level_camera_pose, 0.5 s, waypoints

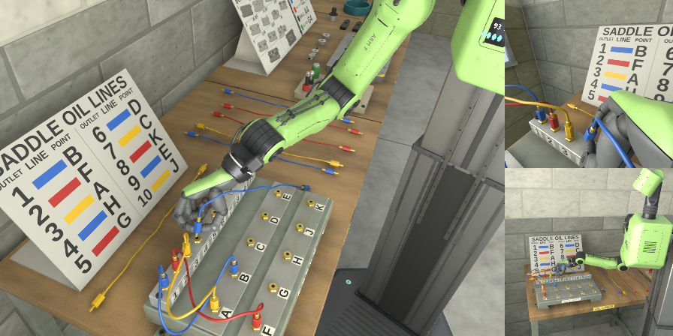R -93 598 491, -9 83 -55, -99 -2 14, 1, tips 17 36 106, 19 58 108, 6 45 63, -10 43 56. Base. Camera 706, 2 65 76, 100 -3 0
R477650373491583445401498514001t500500500i500500500m500500500r500500500 B500500500

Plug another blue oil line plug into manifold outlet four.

R477645373489583445401497514000t502509496i502490495m500500499r500500499
